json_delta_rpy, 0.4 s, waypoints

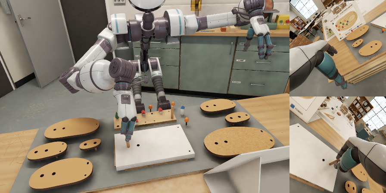R 907 -222 878, 7 -17 -98, 100 1 7, 5, tips 21 41 153, 23 78 155, 9 55 79. L 605 474 1041, 0 0 -100, -100 0 0, 119, tips 21 14 152, 30 -130 154, 6 -130 154. Base. Camera 1500 -213 1393, -85 10 -51, 15 99 -6

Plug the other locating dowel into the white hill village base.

{"right": {"position": {"x": 0.0, "y": 0.0, "z": 11.1}, "grip": 0.11, "thumb": {"thumb_x": 0.9, "thumb_y": -7.2, "thumb_z": 0.0}, "index": {"index_x": -0.3, "index_y": 5.1, "index_z": 0.0}, "middle": {"middle_x": 0.0, "middle_y": -1.1, "middle_z": 8.9}}, "base": {"forward": 0.1, "left": 0.0, "turn_left": 0.0}}
